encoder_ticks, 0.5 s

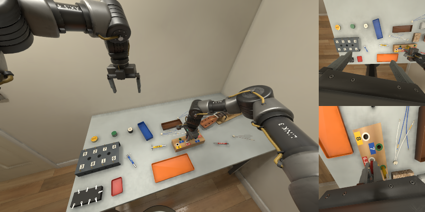R joints 88 20 -126 83 -53 3 48, 554 -214 90, 0 0 -100, 96 29 0, 9. L joints 129 8 -124 75 -74 44 152, 587 148 476, 0 0 -100, 0 -100 0, 110. Torso joints 854. Base. Camera 135 -2 759, 76 -2 -65, -2 -100 0
3055,2273,614,2987,1441,2081,2589,9,3516,2140,635,2906,1202,2549,3773,110,854,0,0,2048

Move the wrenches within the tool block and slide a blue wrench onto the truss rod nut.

3129,2305,640,3041,1384,2116,2599,0,3517,2140,636,2908,1202,2549,3774,110,854,0,0,2048
